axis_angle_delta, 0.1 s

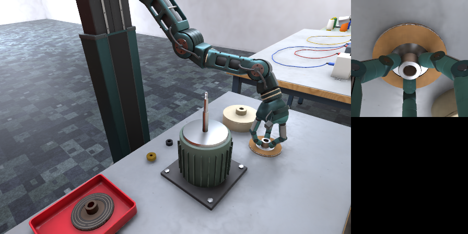R 619 -19 747, 0 0 -100, -93 38 0, 27, tips 0 -22 153, 19 11 153, -19 11 153. Base. Camera 723 -670 1224, -51 68 -53, 82 57 -5

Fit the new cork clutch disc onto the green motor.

position: 0.0 0.0 0.0; gripper: 1.2; thumb: 0.0 0.4 -0.2; index: -0.6 -0.3 -0.3; middle: 0.6 -0.3 -0.3
base: 0.0 0.0 0.0
